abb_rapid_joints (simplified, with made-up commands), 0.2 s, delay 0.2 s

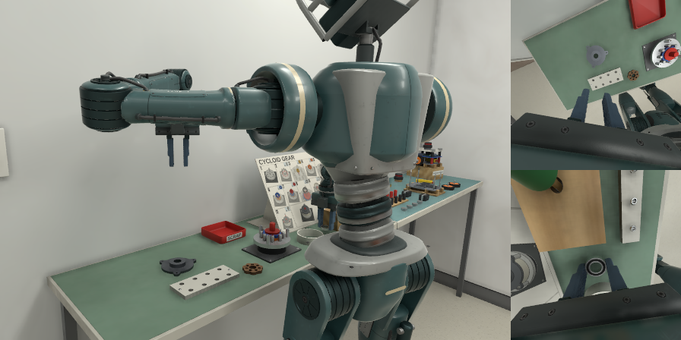R joints 67 50 -104 98 -111 62 -55, 408 -250 33, -1 0 -100, -94 -34 1, 35. L joints 89 80 -77 126 97 -100 27, 341 331 324, 0 0 -100, -33 -94 0, 25. Torso joints 501. Base. Camera -599 629 503, 85 -48 -20, -49 -87 2
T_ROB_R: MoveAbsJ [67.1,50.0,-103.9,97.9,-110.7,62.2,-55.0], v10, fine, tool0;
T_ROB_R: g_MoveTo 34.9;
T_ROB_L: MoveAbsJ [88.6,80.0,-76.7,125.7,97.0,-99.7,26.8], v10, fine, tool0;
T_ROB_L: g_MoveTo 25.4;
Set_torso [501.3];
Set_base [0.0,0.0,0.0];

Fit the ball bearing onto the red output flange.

T_ROB_R: MoveAbsJ [69.8,43.4,-101.7,105.1,-111.5,70.2,-43.8], v300, fine, tool0;
T_ROB_R: g_MoveTo 0.0;
Set_base [-0.1,0.0,0.0];
